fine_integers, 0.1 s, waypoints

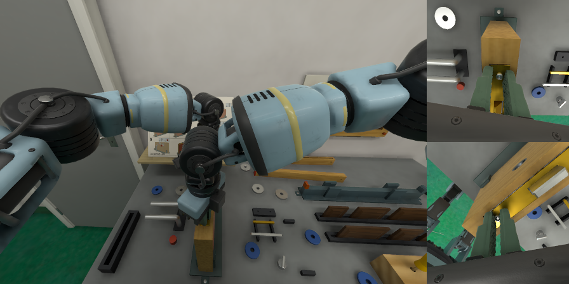R 346 32 1058, -1 1 -100, 87 -49 -1, 8. L 554 32 1057, 0 -1 -100, -20 -98 1, 15. Base. Head 2 35. Camera 140 3 1429, 82 3 -57, 3 -100 0
34630,3177,105764,-27023,-15794,-14,756,55396,3167,105713,31185,-3196,14,1549,0,0,0,339,6033

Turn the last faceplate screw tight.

34607,3145,105695,-30287,-8135,64,0,55375,3160,105611,30956,5039,36,1546,2,18,4,367,5895
